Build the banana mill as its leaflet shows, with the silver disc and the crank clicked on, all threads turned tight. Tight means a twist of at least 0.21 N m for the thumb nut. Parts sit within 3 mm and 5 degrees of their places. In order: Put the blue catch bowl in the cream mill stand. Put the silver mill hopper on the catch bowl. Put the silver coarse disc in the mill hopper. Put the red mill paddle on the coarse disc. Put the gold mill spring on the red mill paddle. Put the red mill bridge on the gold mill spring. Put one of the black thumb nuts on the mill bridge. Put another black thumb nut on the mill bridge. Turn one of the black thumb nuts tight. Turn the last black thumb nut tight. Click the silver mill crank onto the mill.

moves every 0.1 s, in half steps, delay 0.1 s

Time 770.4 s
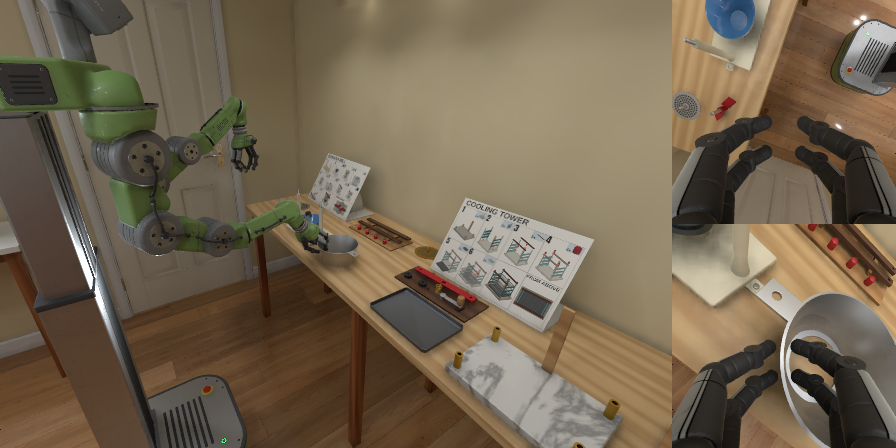C524 R486653539545578543589465471013t519485646i518514647m482514647r482486647e415597448 L402588603508600501440505421025t518521647i518479647m482479647r482521647e363556540

Rt500504500i500495500m500495500r500505500
Rt500504500i500495500m500495500r500505500
Rt500504500i500495500m500495500r500506500
Rt500504500i500495500m500497500r500505500
Rt500504500i500500499m500500499
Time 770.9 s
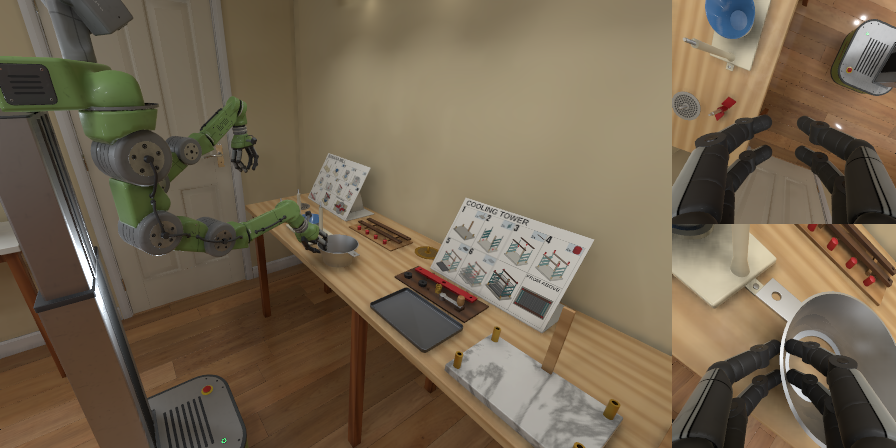C524 R486653539545578543589465471001t519491646i518509647m482509647r482492647e415597448 L402588603508600501440505421025t518521647i518479647m482479647r482521647e363556540

Rt500501500i500498499m500497499r500502499
Rt500512494i500479489m500479489r500520489
Rt500523485i500462475m500462475r500536475
Rt500531477i500454462m500454462r500545462
Ri500456463m500455463 L499496496
R499494496t500530479i500457464m500456464r500544463
R499476496
R500454498
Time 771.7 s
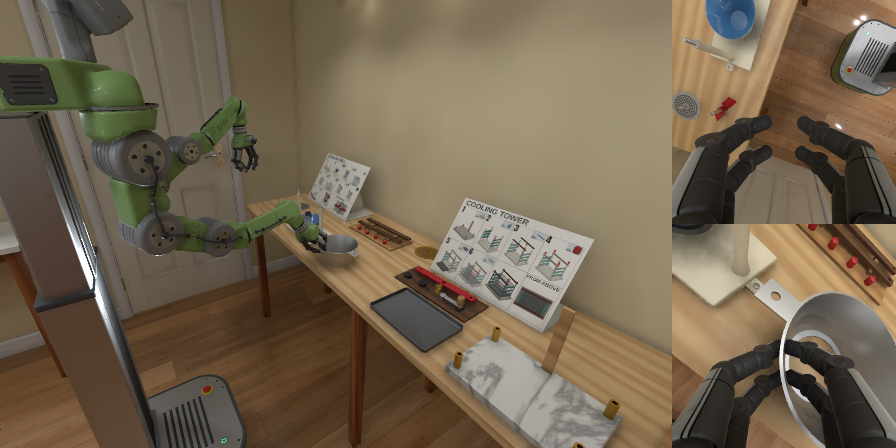C524 R486653539545578543589465471000t519494645i518506646m482507646r482495646e415597448 L402588603508600501440505421025t518521647i518479647m482479647r482521647e363556540

R498434498
R492424500500502498500
R479414498499504494500
R465408497500506492500
R455406499500508490500
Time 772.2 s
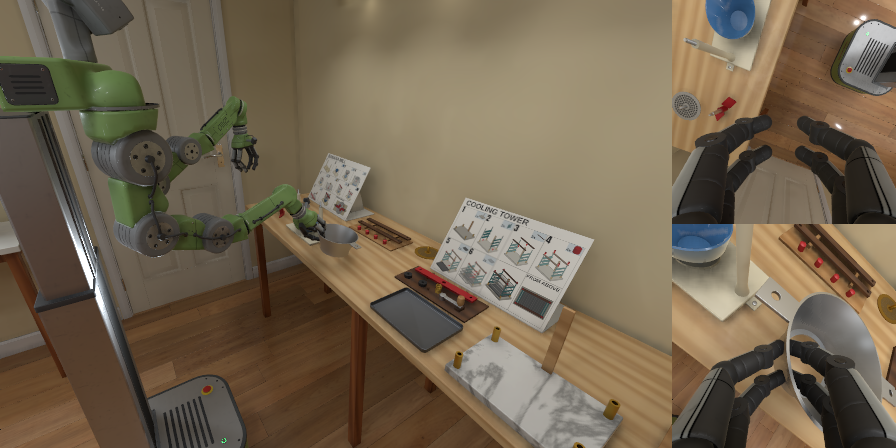C524 R484637539546578542588464470000t519495645i518506646m482507647r482495646e414593447 L403588603507600501440505421025t518521647i518479647m482479647r482521647e363556540

R449408499498510490500
R447408499498510488500
R449410499498510488500
R449414499500510490500
R453418500500508490500
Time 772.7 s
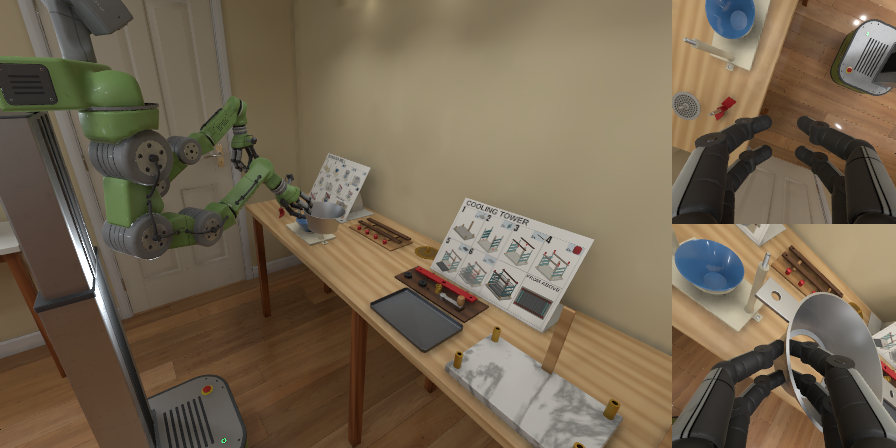C524 R471613539556574537582457463000t519495645i518507646m482507647r482495646e407588447 L402588603507600501440505421025t518521647i518479647m482479647r482521647e363556540

R461436498498506492500
R473454498499506494500t499528481i500456464m500455463
R487474497
hold
R500496498
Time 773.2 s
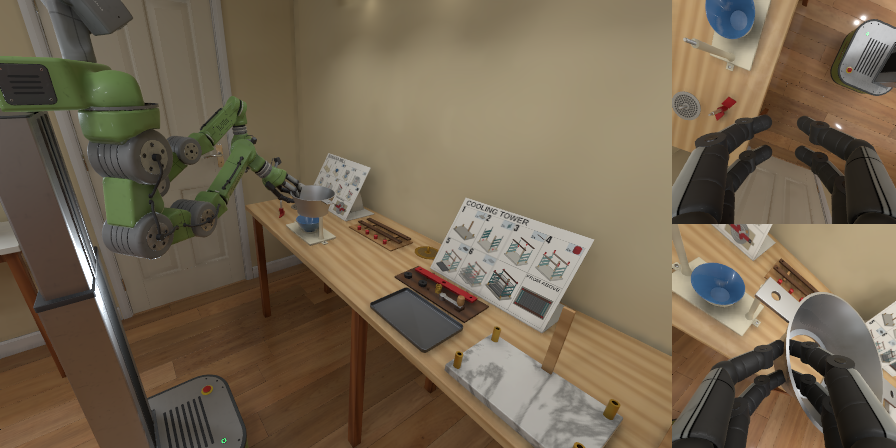C524 R463598539561571534578453459000t518495645i518506646m482507647r482495646e404583449 L402588603508600501440505421025t518521647i518479647m482479647r482521647e363556540

R500498498499500496500
hold
hold
hold
hold
B501502500
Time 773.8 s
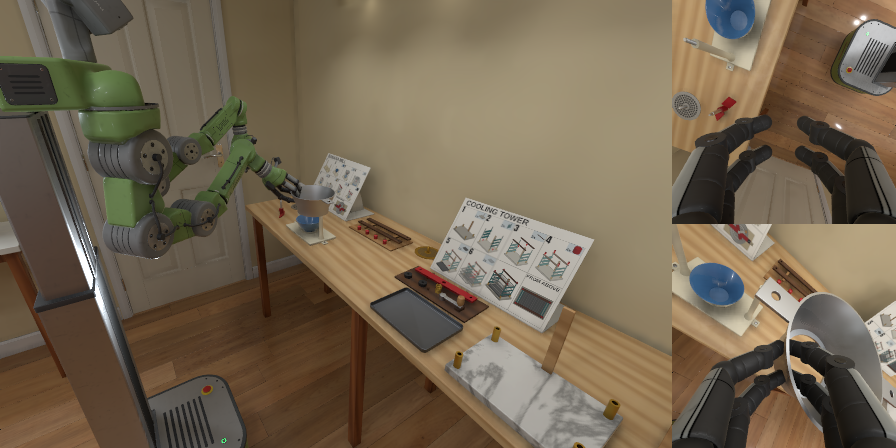C524 R463598540562571534578452459000t518495645i518506646m482507647r482495646e404583450 L402588603508600501440505421025t518521647i518479647m482479647r482521647e363556540

B504510500
B509520500
B514531500
B519539500
B522547500
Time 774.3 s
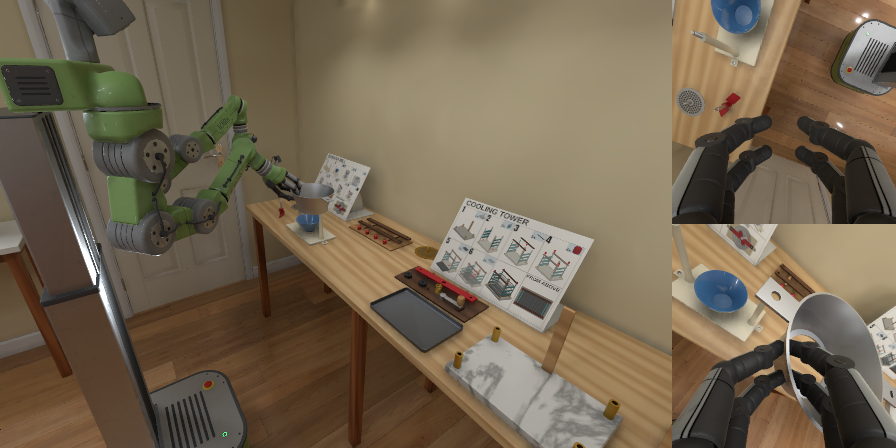C524 R462598546562571534578453459000t518495645i518507646m482507647r482495646e403583458 L402587609507600501440506421025t518521647i518479647m482479647r482521647e362556549

B524552500
B525554500
B525554500
B524553500
B523550500
